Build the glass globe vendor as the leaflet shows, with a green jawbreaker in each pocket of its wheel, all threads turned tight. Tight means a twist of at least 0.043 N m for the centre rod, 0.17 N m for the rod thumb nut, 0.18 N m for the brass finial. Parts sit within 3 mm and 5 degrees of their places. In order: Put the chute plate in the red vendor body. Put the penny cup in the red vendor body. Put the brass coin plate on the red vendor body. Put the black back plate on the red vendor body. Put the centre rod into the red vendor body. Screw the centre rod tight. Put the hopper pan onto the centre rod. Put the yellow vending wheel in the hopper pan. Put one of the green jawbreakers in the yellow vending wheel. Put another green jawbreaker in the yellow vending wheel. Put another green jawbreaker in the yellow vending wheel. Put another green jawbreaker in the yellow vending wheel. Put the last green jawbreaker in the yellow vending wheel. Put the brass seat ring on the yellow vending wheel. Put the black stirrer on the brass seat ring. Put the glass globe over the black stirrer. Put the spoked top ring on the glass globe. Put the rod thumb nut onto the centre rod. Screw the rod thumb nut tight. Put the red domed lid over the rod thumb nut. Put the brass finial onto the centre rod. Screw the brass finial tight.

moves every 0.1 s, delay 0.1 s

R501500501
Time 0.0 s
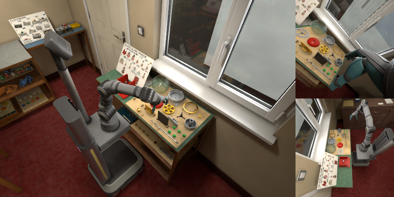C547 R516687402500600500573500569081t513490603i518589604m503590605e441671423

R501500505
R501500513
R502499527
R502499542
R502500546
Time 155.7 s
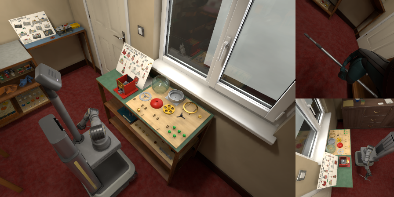C547 R326895504500600502477498597000t515529591i516545592m506538554e382786469

R501474500e500475500
R501473500e500474500
R500473500e500474500
R500474500e500475500
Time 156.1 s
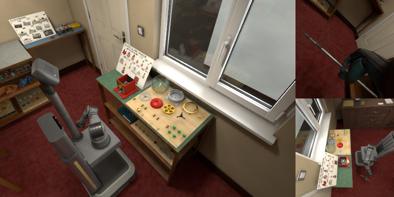C547 R327886504500600502477498597000t515529591i516545592m506538554e382778469

R500475499e500476500
R501476499e500477500
R501475500e500476500
R501476500e500476499
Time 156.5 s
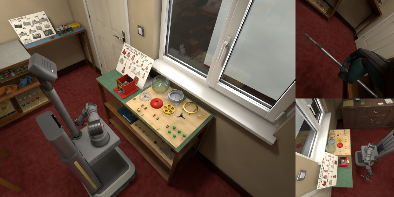C547 R327879504500600502477498597000t515529591i516545592m506538554e382770469

R501473500e500474500
R500474500e500474499
R500473500e500474500
R500473500e500474500
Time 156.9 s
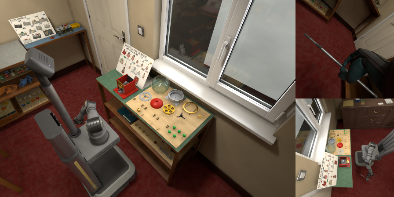C547 R326872504500600502477498597000t515529591i516545592m506538554e382762469

R501473500e501474500
R501471500e501472500
R501470500e500471500
R501470500e500471500
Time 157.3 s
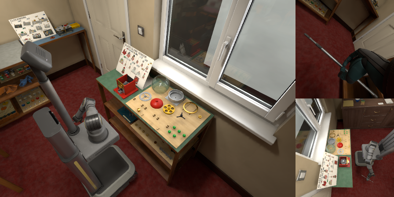C547 R327863504500600502477498597000t515529591i516545592m506538554e382754469

R500470500e500471500
R500472500e500473500
R500474500e500475500
R501475500e500475500
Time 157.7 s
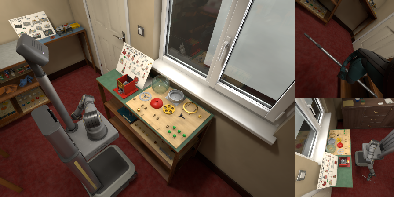C547 R326853504500600502477498597000t515529591i516545592m506538554e382745469

R501475499e500475500
R501475499e500475500
R501475500e500476500
R501475500e500476500
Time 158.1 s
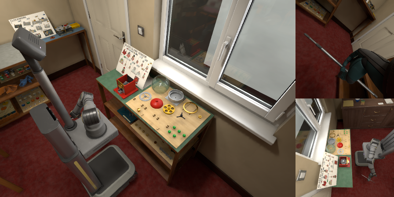C547 R326847504500600502477498597000t515529591i516545592m506538554e382738469

R501476500e500477499
R501474500e500475499
R500474500e499474499
R500475500e500476499
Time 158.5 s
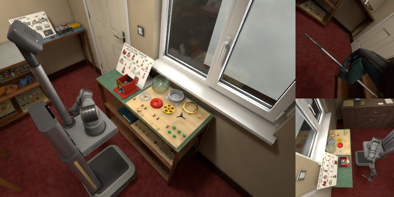C547 R326839504500600502477498597000t515529591i516545592m506538554e382730469

R501478500e499479498
R501482500e500483498
R501487500e499487498
R501492499
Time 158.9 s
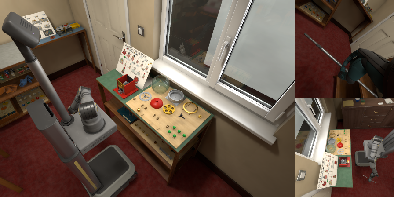C547 R326833504500600502477498597000t515529591i516545592m506538554e382724468

hold
hold
R500497500
hold
hold
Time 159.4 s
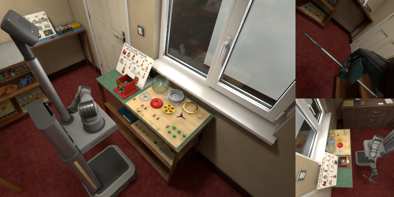C547 R326832504500600502477498597000t515529591i516545592m506538554e382723468

hold
R501497500
R501494500
R501489500
R501483500
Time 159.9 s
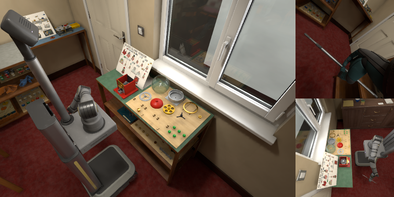C547 R326831504500600502477498597000t515529591i516545592m506538554e382722469

R501476500
R501470500
R501463500
R502457500
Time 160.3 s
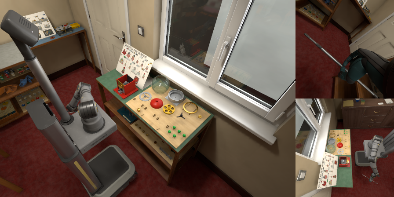C547 R326821504499600502477498597000t515529591i516545592m506538554e383714471

R503449501
R504444502t500505498i500496498
R506439504e518452505
R507436505
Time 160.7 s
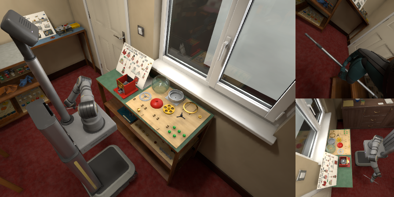C547 R327806505499600502477498597000t515530591i516545592m506538554e387700473

R510434506
R512434508
R516435510499501500500
R520437513
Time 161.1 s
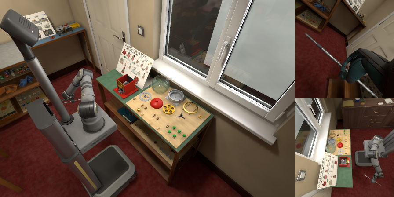C547 R330786507499600502477498597000t515530591i516545592m506538554e394684472

R524439515e529454485
R527441517500501500500e530457482
R532443518500502500500e530460479
R535446519500502500500
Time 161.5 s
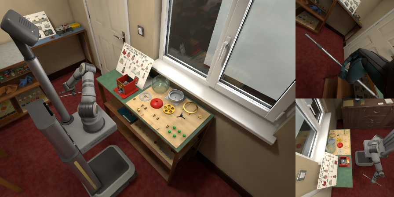C547 R338767512499600502478498598000t515530591i516545592m506538554e404669467

R540449519500503500500
R544452520500503500500
R547455519500504500500
R550459518500504500500
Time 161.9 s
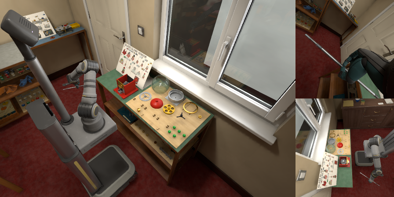C547 R351752518499600502481498598000t515530591i516545592m506538554e413658458

R553462516500505500500
R556466515500506500500
R559470512500506501500
R561473510500507501500
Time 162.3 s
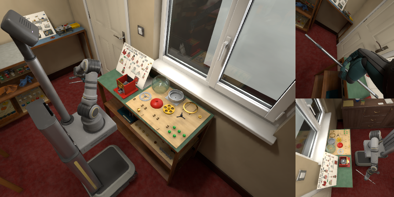C547 R368740523499600502487498599000t515530591i516545592m506538554e420651448

R563476507500508501500
R564479504500509500500
R566482501500510500500
R567486498500510500500
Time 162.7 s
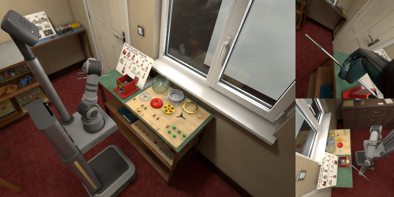C547 R388734525498600503496497600000t515530591i516545592m506538554e425647439

R567489495500511500500
R567491492500511501500
R566493488500512501500
R566494486500512501500
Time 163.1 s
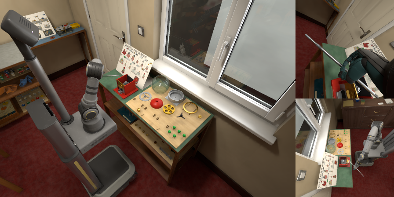C547 R412730523497600503510497599000t515530591i516545592m506538554e429644430

R566496482500512501500
R565497480500513501500
R564498476500513500500
R563499474500514500500
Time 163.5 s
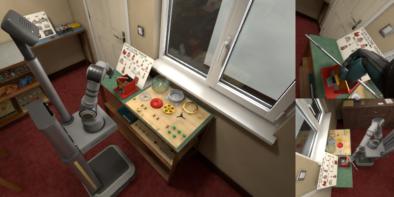C547 R430730517497600504522497598000t515530591i516545592m506538554e432644422

R562499471500514500500
R561500469500514501500
R560500466500514501500e507501473
R559500464500513501500e507502473
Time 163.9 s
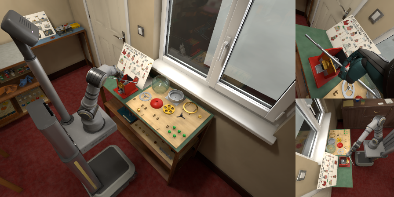C547 R451730506497600505538497592000t515530591i516545592m506538554e434644413

R557500462500513501500
R556501461500513501500
R554503459500513501500
R553505457500513500500
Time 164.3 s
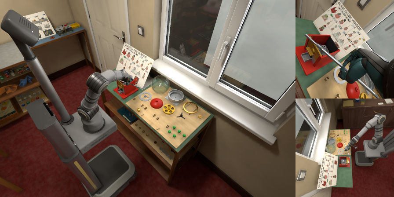C547 R467730495496600505549497587000t515530591i516545592m506538554e437645404

R550508456500512500500e504506476
R548510454500512500500e503507477
R545513453500511501500e505508477
R543516452500510501500e506510476
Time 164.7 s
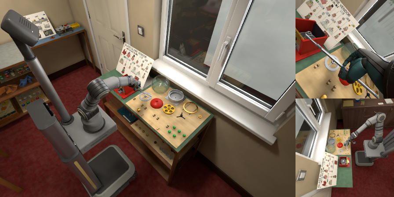C547 R484734479496600506562497579000t515530591i516545592m506538554e439648396

R540520451500509500500e509514474
R538524451500508500500
R534527450499507500500
R531531450499506500500
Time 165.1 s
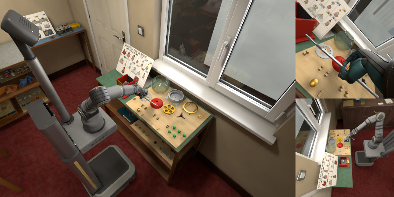C547 R495740466496600507568497574000t515530591i516545592m506538554e442653387

R527534451499505500500e511524473
R524537454500505500500
R521538458
R517537462500503500500
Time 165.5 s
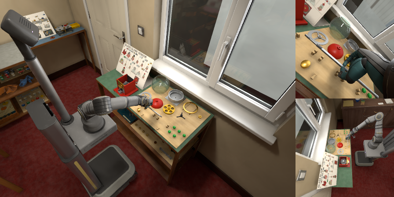C547 R503753449497600507572498570000t515530591i516545592m506538554e445660379

R514535467e509526480
R511532471e508526481
R509529477499501500500e507523485
R507525481e506517491
